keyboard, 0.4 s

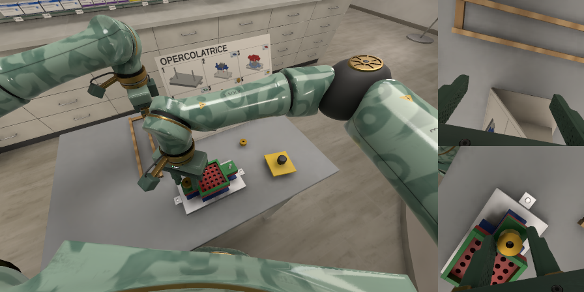R -87 404 169, -2 99 -11, -96 1 27, 38. L -208 348 357, 0 100 0, -43 0 90, 100. Base. Camera 497, 0 81 58, 100 0 0

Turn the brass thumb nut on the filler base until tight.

R> r1 i5 l1
